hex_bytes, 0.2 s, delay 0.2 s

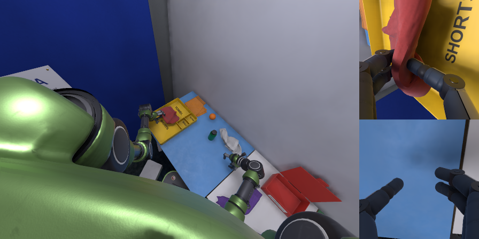R 351 909 165, -8 99 11, 59 14 -79, 44, tips 0 -31 145, 12 30 146, -12 30 146. L -160 920 553, 56 72 41, -58 69 -43, 3, tips 0 -8 140, 12 -28 146, -12 -29 146. Base. Camera 1002, 0 87 50, 100 0 0

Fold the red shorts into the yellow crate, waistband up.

800800800800800800A698008008008008008008008008007FD88C7D0800800800FFF800800800800800800800800800800800800
